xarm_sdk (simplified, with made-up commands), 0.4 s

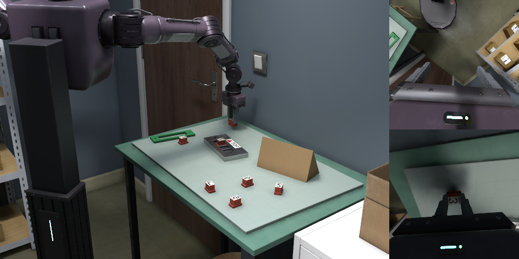R 561 -448 53, 0 0 -100, -63 -77 0, 27. L 366 254 407, 0 0 -100, 0 100 0, 110. Base. Camera -1292 -891 797, 88 29 -38, 31 -95 -2
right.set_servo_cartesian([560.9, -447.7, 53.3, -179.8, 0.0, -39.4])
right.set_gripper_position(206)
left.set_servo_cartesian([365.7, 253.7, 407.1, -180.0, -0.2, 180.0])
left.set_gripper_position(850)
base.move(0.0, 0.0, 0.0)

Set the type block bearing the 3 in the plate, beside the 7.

right.set_servo_cartesian([487.3, -454.4, 79.3, -177.7, 0.0, -68.8])
right.set_gripper_position(0)
left.set_servo_cartesian([363.8, 252.6, 407.9, -180.0, -0.1, 180.0])
base.move(0.0, -0.1, 0.0)
